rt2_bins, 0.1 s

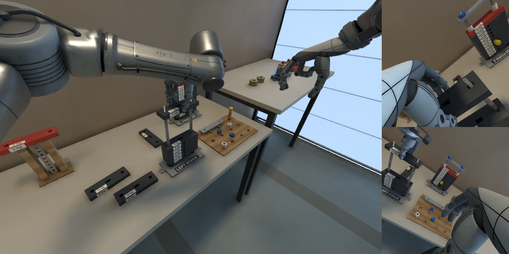R 536 -419 372, 0 0 -100, 91 42 0, 62, tips 12 12 134, 26 90 135, 7 90 136, -11 43 71. L 670 -76 281, -2 11 -99, -85 -53 -4, 42, tips 14 -22 134, 26 -80 136, 7 -81 136, -11 -47 60. Base. Head -11 36. Camera 143 -20 571, 79 -15 -59, -19 -98 0

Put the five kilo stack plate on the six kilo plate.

0 128 128 128 128 128 128 104 128 128 128 128 128 128 128 128 128 128 128 128 128 127 112 128 128 128 187 128 128 128 128 128 128 128 128 128 128 128 128 128 128 128 128 128
